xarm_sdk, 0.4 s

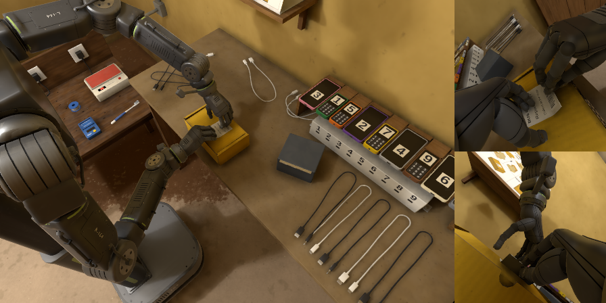R 452 -102 938, 85 -4 -53, 53 -2 85, 0, tips 13 33 105, 18 43 106, 3 42 105, -11 40 102, -23 40 92. L 499 -77 935, -1 16 -99, -13 98 16, 40, tips 13 -12 105, 18 -64 105, 3 -65 105, -10 -67 102, -23 -68 92. Base. Camera 193 -600 1668, 29 46 -84, 76 -64 -9
right.set_servo_cartesian([451.8, -101.5, 937.9, 121.9, 0.0, 87.6])
right.set_gripper_position(0)
right.move_thumb(12.8, 32.5, 104.8)
right.move_index(18.3, 42.8, 105.6)
right.move_middle(3.0, 42.4, 104.8)
right.move_ring(-10.8, 39.9, 102.1)
right.move_little(-23.0, 39.8, 91.9)
left.set_servo_cartesian([498.7, -77.0, 934.6, 170.7, 0.4, -172.5])
left.set_gripper_position(421)
left.move_thumb(12.8, -12.0, 104.5)
left.move_index(17.8, -63.9, 105.1)
left.move_middle(3.5, -65.1, 105.0)
left.move_ring(-10.5, -66.8, 102.1)
left.move_little(-22.6, -68.3, 91.6)
base.move(0.0, 0.0, 0.0)

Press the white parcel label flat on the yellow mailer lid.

right.set_servo_cartesian([450.7, -101.6, 944.5, 122.0, 0.0, 87.6])
right.move_thumb(12.7, 30.1, 105.2)
right.move_index(18.3, 45.9, 105.8)
right.move_middle(3.0, 45.2, 104.9)
right.move_ring(-10.8, 42.9, 102.0)
right.move_little(-22.9, 43.0, 91.9)
left.set_servo_cartesian([498.4, -75.4, 928.8, 169.9, 0.4, -172.6])
left.set_gripper_position(477)
left.move_thumb(13.0, -11.6, 104.6)
left.move_index(16.8, -71.2, 105.2)
left.move_middle(3.5, -69.1, 106.0)
left.move_ring(-10.5, -67.5, 102.1)
base.move(-0.2, 0.0, 0.0)
